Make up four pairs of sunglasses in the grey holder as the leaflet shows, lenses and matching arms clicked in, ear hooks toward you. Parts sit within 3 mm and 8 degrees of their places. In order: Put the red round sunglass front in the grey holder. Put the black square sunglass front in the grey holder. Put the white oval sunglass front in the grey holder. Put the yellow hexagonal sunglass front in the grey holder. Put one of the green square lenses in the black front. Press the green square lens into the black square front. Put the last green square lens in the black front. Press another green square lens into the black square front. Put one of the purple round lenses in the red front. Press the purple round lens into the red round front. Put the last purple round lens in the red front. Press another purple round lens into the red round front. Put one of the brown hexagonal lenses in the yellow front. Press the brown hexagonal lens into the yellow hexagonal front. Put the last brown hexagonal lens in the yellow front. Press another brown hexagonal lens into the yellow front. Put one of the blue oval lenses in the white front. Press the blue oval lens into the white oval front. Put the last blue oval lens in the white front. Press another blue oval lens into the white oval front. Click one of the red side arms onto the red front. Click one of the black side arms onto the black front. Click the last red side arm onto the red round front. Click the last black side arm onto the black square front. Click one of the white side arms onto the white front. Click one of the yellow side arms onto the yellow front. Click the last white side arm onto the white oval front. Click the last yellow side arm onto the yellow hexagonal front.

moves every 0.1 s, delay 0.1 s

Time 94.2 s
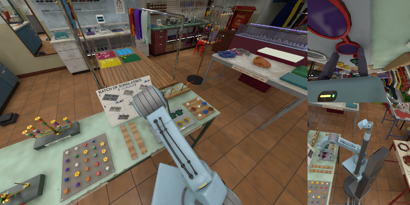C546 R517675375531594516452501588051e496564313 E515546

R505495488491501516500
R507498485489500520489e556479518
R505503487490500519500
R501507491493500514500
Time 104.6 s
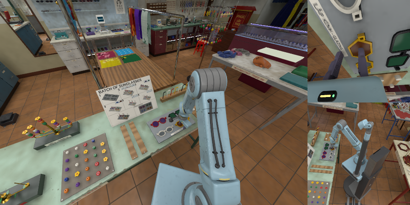C546 R552676360500600500452500588040e545552324 E515546

R500514500
R500514500
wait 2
R500506500
R501498501
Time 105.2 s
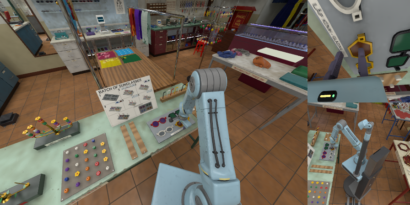C546 R552676361500600501452499588040e545552325 E515546

R508488504
R517480510
R532484520
R546492529500499500510
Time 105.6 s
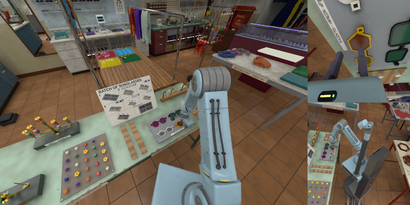C546 R556672362500600500452500588040e546550322 E515546

R554497532
R555497532
R554497533
R554497533
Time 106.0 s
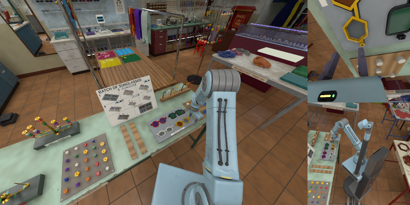C546 R581669377500600500452500587050e563557327 E515546

R553497532
R554496533
R553497532
R552497531501499499500
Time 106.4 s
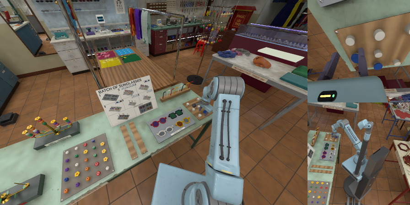C546 R604667391500600500452500587050e576570333 E515546

R548498529
R543498526
R528499517500500500500
R511499508
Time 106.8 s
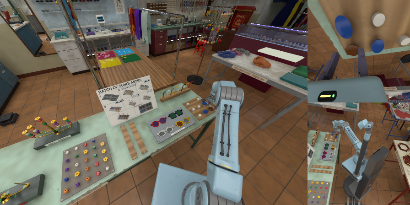C546 R624666402500600500451500587050e587585336 E515546

R502499503
hold
hold
hold
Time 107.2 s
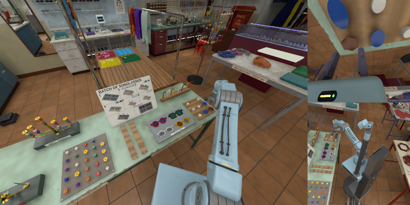C546 R625666403500600500451500587050e587586337 E515546

hold
R500506500
R500511499
R499515499500501501500
R499515499
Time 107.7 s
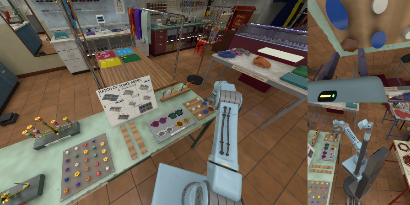C546 R625669403500600500451500587050e588588337 E515546

R500513499
R500509500
R500504500
hold
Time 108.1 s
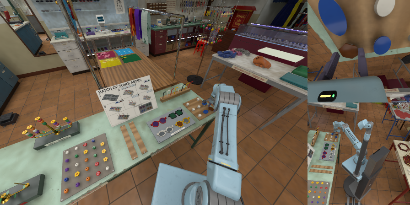C546 R625674403500600500451500587050e588590338 E515546

hold
R500500500500500500491
hold
hold
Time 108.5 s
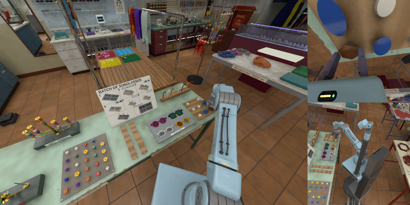C546 R625674403500600500451500587043e588590338 E515546

R500500500500500500495
hold
hold
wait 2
R500495500
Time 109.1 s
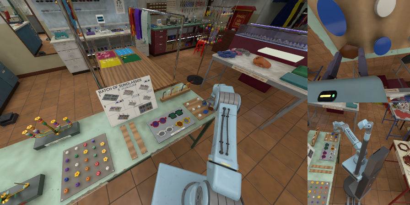C546 R625674403500600500451500587043e588590338 E515546

R499489499
R491484496
R480483491
R465490484
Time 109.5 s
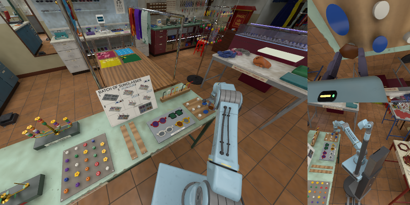C546 R622669401500600500452500587043e587586337 E515546

R454499477
R447504474
R443504473
R442505472
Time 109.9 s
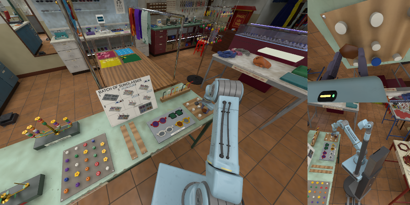C546 R602669392500600500451499587043e575570333 E515546

R443505472499501500500
R443505472
R444504473
R454504477
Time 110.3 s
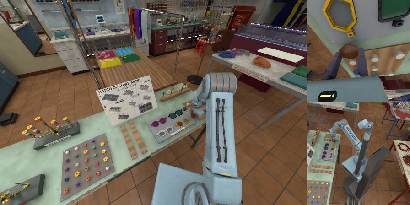C546 R574671378500600500452500588043e557557328 E515546

R466503483
R481502491
hold
R500500500
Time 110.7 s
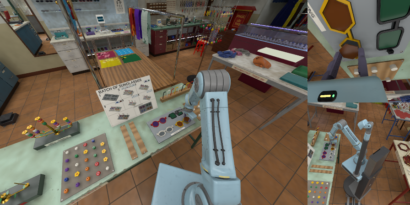C546 R564672374500600500452500588043e551555327 E515546

hold
hold
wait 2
R500502501
R500505501499500500500
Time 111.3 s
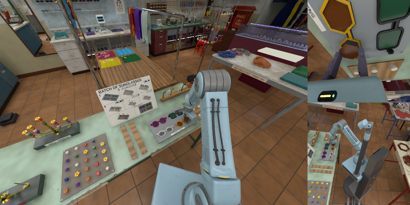C546 R564672374500600500452500588043e551555327 E515546

R500508500
R500508500
R500506500
R500504500
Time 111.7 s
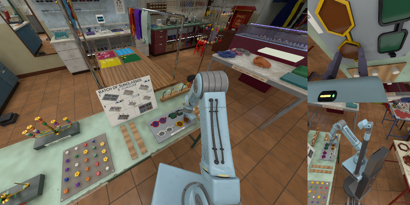C546 R564675374500600499452501588043e551558328 E515546

R500502500
hold
hold
R500500500500500500510
R500500500500500500504
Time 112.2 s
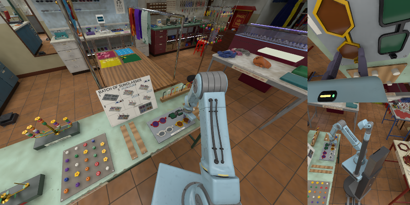C546 R564676374500600499452501588043e551558329 E515546

hold
hold
R500499500
R501496499
R503495495
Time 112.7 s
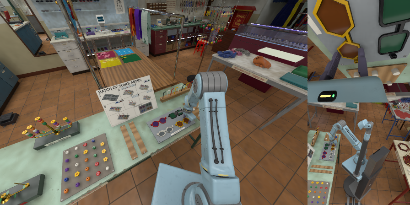C546 R564675374500600499452501588047e551557328 E515546

R506495489501500500500
R507498487501500500493
R506503489
R504507493
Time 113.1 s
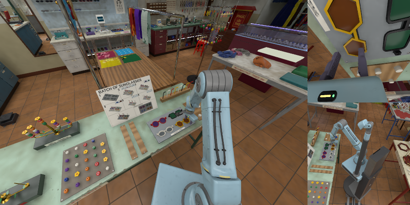C546 R566674370500600500452500588043e553555326 E515546

R502507497
R500505499
hold
hold
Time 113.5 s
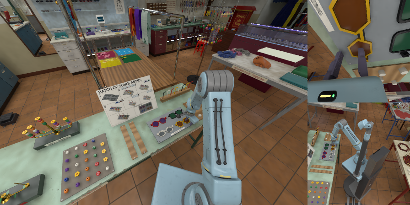C546 R567676368500600500452500588040e554556327 E515546

R499506500
R499509500
R499512500
R499515500
hold
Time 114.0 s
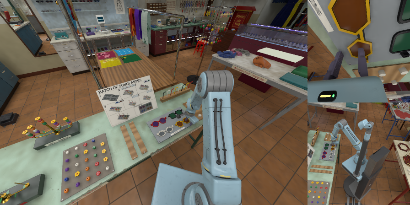C545 R567677369500600501452499588040e554556328 E515546

hold
hold
R499507500
R500499500
R505489503
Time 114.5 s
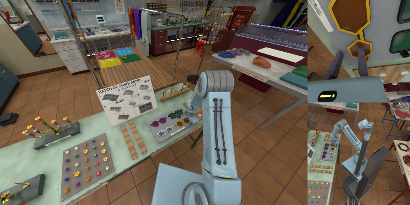C546 R567676368500600500452500588040e554556327 E515546

R513480508
R529482517
R542490525500501500503
R550494530
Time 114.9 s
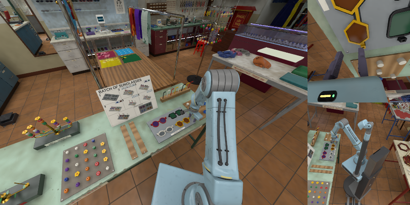C546 R579669375500600500453500588041e560555326 E515546

R550495530
R550495530
R549495529500501500500
R544495526
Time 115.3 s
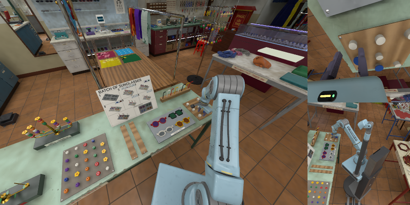C546 R598667386500600499453500588043e569562330 E515546

R536497521
R521498513
R508499505
R501500501
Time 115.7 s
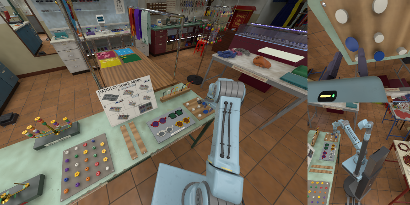C546 R611666394500600499454500589043e578571333 E515546

hold
hold
hold
hold
R500506500500499499500
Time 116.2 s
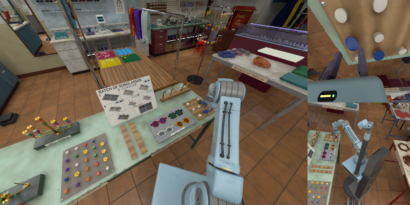C546 R611666394500600500454500589043e578571333 E515546

R500511500500498499500
R500515500500498500500
R500516500
R500513500500499500500
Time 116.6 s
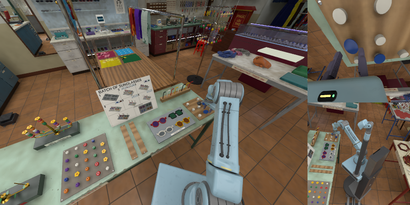C546 R611670394500600500452501588043e578573334 E515546

R499508500
R500503500
hold
hold
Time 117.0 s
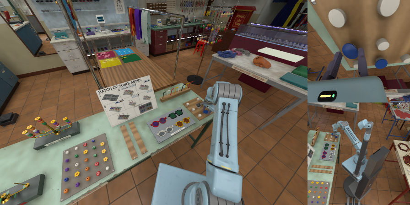C546 R611674394500600499451501587043e579576335 E515546

hold
R500500500500500500490
hold
hold
hold
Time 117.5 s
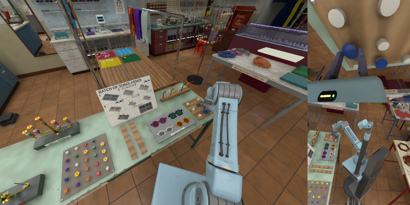C546 R611674394500600500451501587035e579576335 E515546

hold
R500500500500500500496
hold
hold
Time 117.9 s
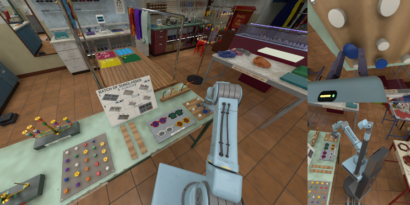C546 R611674394500600499451501587035e579576335 E515546

R500495500
R498489499
R491483495
R481482490
R464490482
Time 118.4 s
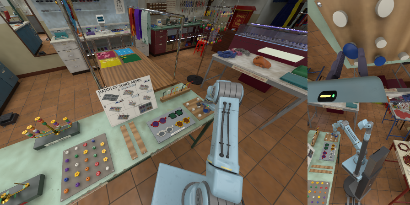C546 R608669392500600500451500587035e576569333 E515546

R449498475
R443502472
R443503471
R442503470
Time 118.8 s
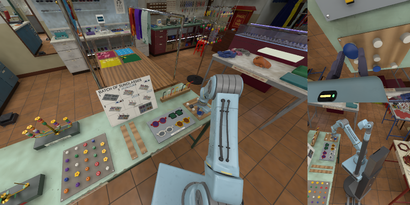C546 R586668382501600500451500587035e562558328 E515546

R443502471
R443503471500501500500
R442503471
R442503471
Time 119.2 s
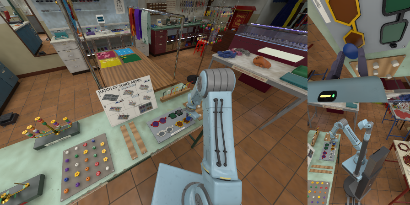C546 R561669369501600500452500588035e546551323 E515546

R444502471
R444503471
R442503471
R442503471
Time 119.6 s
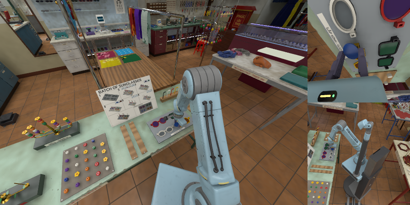C546 R536670357501600500452500588035e530547316 E515546

R446503472
R456502477499501501500
R469501484
R484500492
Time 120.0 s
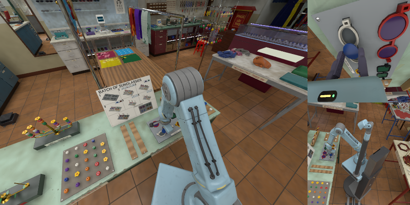C546 R515671346500600499453501588035e517547310 E515546

hold
hold
hold
R500500500
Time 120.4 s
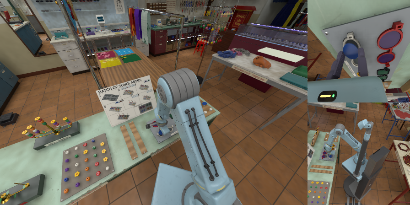C546 R512671345500600499453501588035e516547310 E515546

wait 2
R501503500
R501506500501499500500
R501508500
R500509499
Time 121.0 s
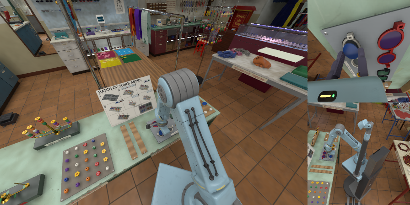C546 R513673345500600500452500588035e516548311 E515546

R500507500
R500505500
hold
hold
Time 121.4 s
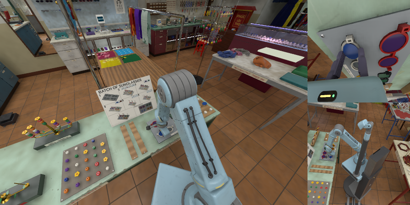C546 R513676345500600500452500588035e516549313 E515546

hold
R500500500500500501510
R500500500500500501505
hold
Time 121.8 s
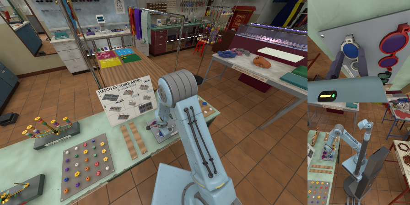C546 R513676345499600500452500588041e517549313 E515546

hold
R500499500
R501497499
R503495496
R505495491500500499500
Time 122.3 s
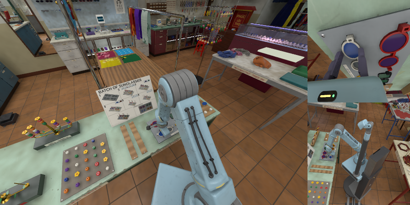C546 R513675344499600500452500588040e518548312 E515546

R506499489
R505504490
R504506494
R502506498
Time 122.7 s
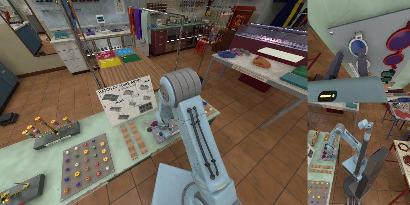C546 R515675340500600500452500588040e518547312 E515546

R500505500
hold
hold
R500506500
R500509500
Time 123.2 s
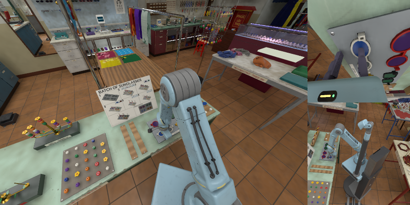C546 R516676340500600500452500588040e518548313 E515546

R500512500
R500514500
R500515500
hold
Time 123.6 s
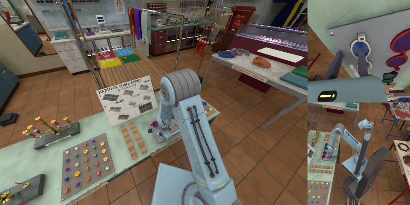C546 R515677340500600501452499588040e518548314 E515546

hold
R500507500
R501498501
R507489506500500499500
R516481513
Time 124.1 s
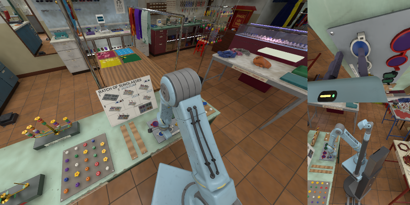C546 R517674341501600500452500588040e519547311 E515546

R530485524501500499500
R543493534501500498503
R548497538
R550498539501500498500
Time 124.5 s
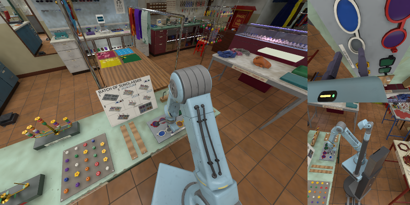C546 R533670354502600501452500588043e529546315 E515546

R550498540
R550498540501500498500
R551498540501501498500e531513518
R549498539501500498500
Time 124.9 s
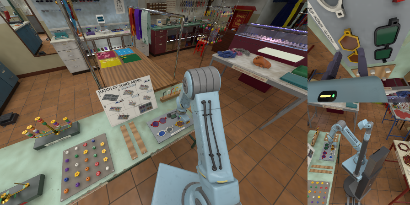C546 R555669371505600502452500588043e542552323 E515546

R550498539501500498500
R550498539502500498500
R549498539
R550498539501500498500
